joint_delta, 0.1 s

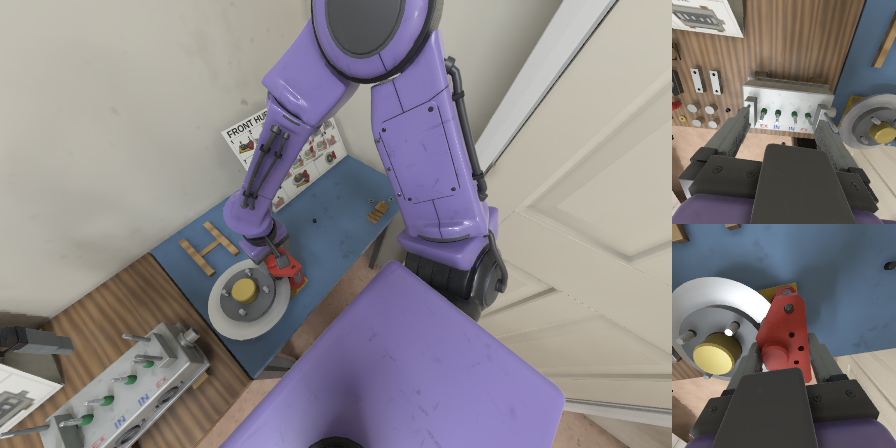R joints 148 4 25 124 -22 -36 53, 389 -119 122, 0 0 -100, 7 -100 0, 64. L joints 164 -7 -10 115 28 -60 0, 448 286 244, 0 0 -100, 0 -100 0, 94. Torso joints 756. Base. Head -46 56. Camera 100 -51 660, 39 -40 -83, -72 -70 0

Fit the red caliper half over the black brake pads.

R492492498499495513500490 L500500500501500500500500 B500500500 E501500
